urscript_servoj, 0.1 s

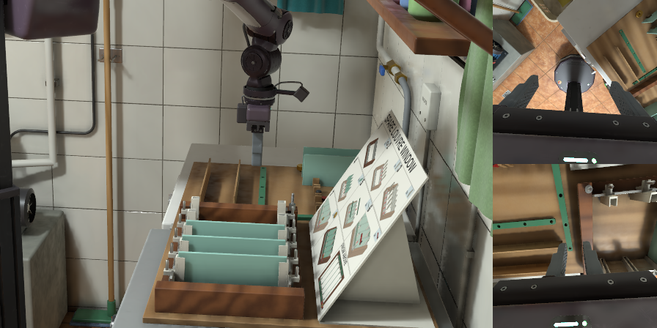R joints 60 93 -88 116 -65 -11 156, 312 -422 158, 0 0 -100, -70 -71 0, 24. L joints 135 12 -115 89 -78 44 161, 481 36 479, 0 0 -100, 0 -100 0, 110. Torso joints 916. Base. Camera -783 -1547 669, 65 69 -32, 73 -68 4
servoj([1.0542, 1.6238, -1.5292, 2.0284, -1.1286, -0.1843, 2.7177]) # right
rq_move(199) # right
servoj([2.3571, 0.2069, -2.0090, 1.5447, -1.3584, 0.7687, 2.8180]) # left
rq_move(0) # left
set_torso([0.916])
set_base([0.000, 0.000, 0.0000])

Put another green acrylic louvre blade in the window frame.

servoj([1.0839, 1.4262, -1.4708, 1.9181, -1.2310, -0.1968, 2.8070]) # right
servoj([2.3563, 0.2047, -2.0095, 1.5424, -1.3587, 0.7698, 2.8175]) # left
set_base([0.000, 0.000, 0.0002])
